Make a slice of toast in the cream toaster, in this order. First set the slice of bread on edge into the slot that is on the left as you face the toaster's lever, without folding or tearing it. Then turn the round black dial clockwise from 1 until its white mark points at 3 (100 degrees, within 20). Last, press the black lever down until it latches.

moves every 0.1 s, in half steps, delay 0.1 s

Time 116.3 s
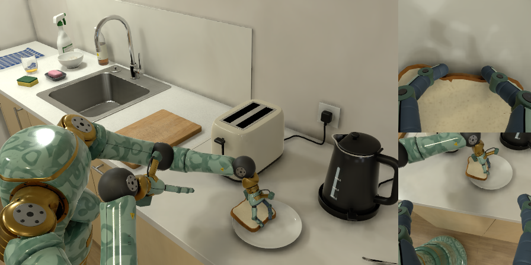C531 R481628413543555572585500448083t500450596i500549597e459643333 L539705463534588468430501428027t500519596i500482597e462666495

L481472515487480502500
L490448507476462502500
L488450510472452501500
R497500500 L481462518469448501500
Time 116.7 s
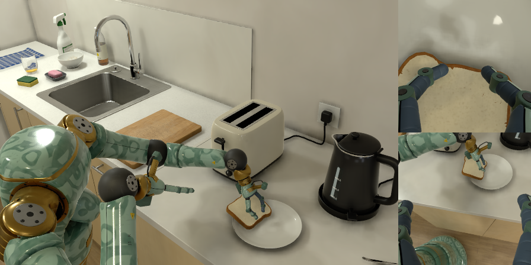C531 R481628413543555571585500448083t500450596i500549597e459643333 L536699466538586465441493419027t500519596i500482597e459666500

L472476524469448501500
L468484528469448501500
L464490529468448502500
L463494531468448502500e445524520
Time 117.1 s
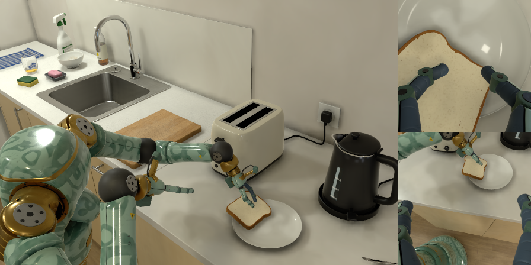C531 R481629413543555572585500448083t500450596i500549597e459644333 L531693471552577463476472407027t500519596i500482597e450669507

L464494532469448501500e445524515
L466494531469448501500e447522510
L467498527469450501500
L468504522469450501500
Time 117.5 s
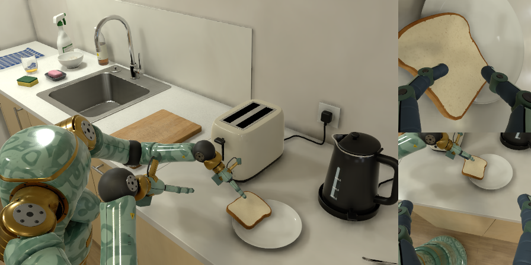C531 R481628413543555571585500448083t500450596i500549597e459644333 L524692478564570468512450414027t500519596i500482597e437674511

L471510517469448501500
L473516511469450501500
L480516506473458502500
L486516503482468502500
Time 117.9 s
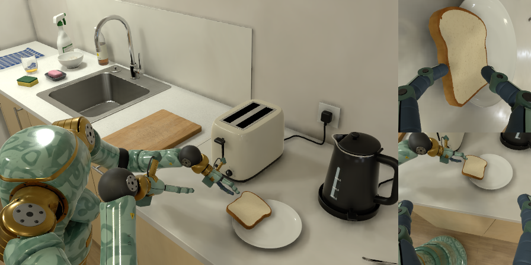C531 R481629413543555571585500448083t500450596i500549597e459644333 L518694482574564479540433438027t500519596i500482597e427680508

L492508500489482500500
L496502499
L497498500500498500500
hold
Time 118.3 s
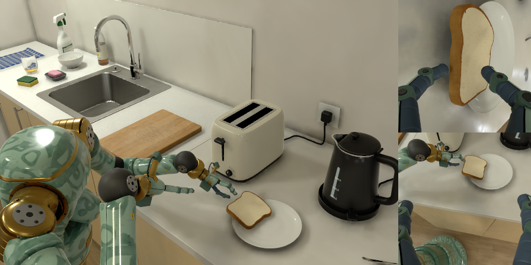C531 R481629413543555571585500448083t500450596i500549597e459644333 L516696482576563484550428452027t500519596i500482597e424684504

hold
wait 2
L501498499
hold
L499500499
